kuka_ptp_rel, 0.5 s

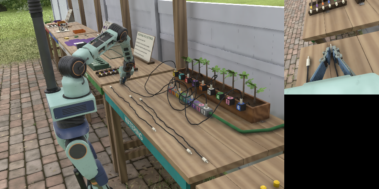R joints -26 68 26 77 46 19 76, 457 584 884, -3 70 -72, 100 5 1, 10. Torso joints 440. Base. Camera -160 -1485 1595, 32 87 -36, 92 -38 -9

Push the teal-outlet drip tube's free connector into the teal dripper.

PTP_REL {A1 -10.04, A2 -10.73, A3 -14.78, A4 0.38, A5 -9.87, A6 8.27, A7 7.45}
GRIP(0.0)
